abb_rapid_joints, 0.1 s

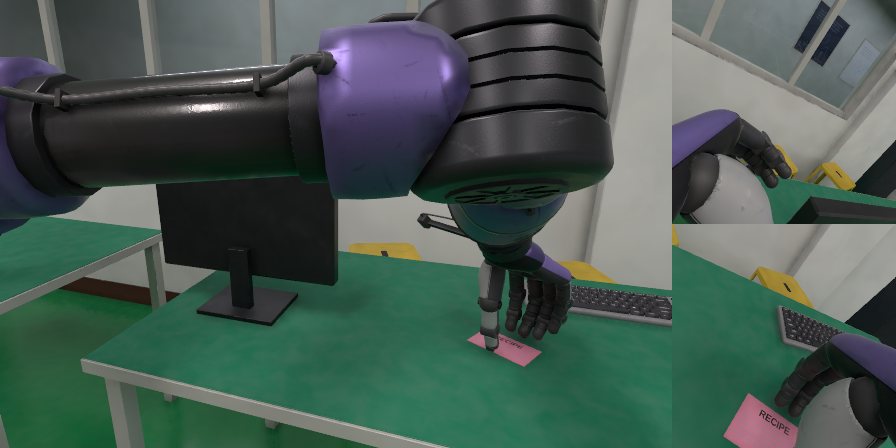R joints -47 101 30 87 -112 40 -128, 739 -910 786, -1 0 -100, 86 -50 -1, 70, tips 26 34 218, 37 130 219, 7 130 219, -22 131 213, -48 135 191. L joints 55 32 -40 124 48 -59 95, 723 -21 1129, 2 -92 -39, -100 -2 0, 90, tips 26 -24 218, 37 -140 219, 7 -140 219, -22 -142 213, -48 -145 191. Torso joints 377. Camera -140 -836 1264, 91 31 -29, 32 -95 0
T_ROB_R: MoveAbsJ [-46.7,100.8,30.1,87.0,-112.2,39.9,-128.2], vmax, fine, tool0;
T_ROB_R: g_MoveTo 69.5;
T_ROB_R: Set_thumb [26.1,34.1,217.6];
T_ROB_R: Set_index [36.9,129.6,219.5];
T_ROB_R: Set_middle [7.1,129.9,219.4];
T_ROB_R: Set_ring [-21.8,130.9,213.1];
T_ROB_R: Set_little [-48.5,134.7,191.2];
T_ROB_L: MoveAbsJ [55.3,32.3,-40.1,124.2,48.0,-58.8,95.1], vmax, fine, tool0;
T_ROB_L: g_MoveTo 89.5;
T_ROB_L: Set_thumb [26.4,-24.1,217.7];
T_ROB_L: Set_index [36.6,-139.7,219.4];
T_ROB_L: Set_middle [7.2,-140.1,219.0];
T_ROB_L: Set_ring [-21.7,-141.6,212.7];
T_ROB_L: Set_little [-48.0,-144.8,191.1];
Set_torso [377.2];

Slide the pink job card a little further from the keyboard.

T_ROB_R: MoveAbsJ [-47.2,101.0,29.8,87.1,-112.8,39.2,-127.2], vmax, fine, tool0;
T_ROB_R: Set_thumb [26.1,33.9,217.6];
T_ROB_R: Set_index [36.8,129.5,219.4];
T_ROB_R: Set_little [-48.5,134.9,191.2];
T_ROB_L: MoveAbsJ [55.3,32.3,-40.1,124.1,48.1,-58.7,95.1], vmax, fine, tool0;
T_ROB_L: g_MoveTo 89.3;
T_ROB_L: Set_thumb [26.7,-24.2,217.7];
T_ROB_L: Set_index [36.5,-139.5,219.5];
T_ROB_L: Set_middle [7.2,-140.6,219.3];
T_ROB_L: Set_ring [-21.7,-141.3,212.7];
T_ROB_L: Set_little [-48.0,-144.6,191.2];
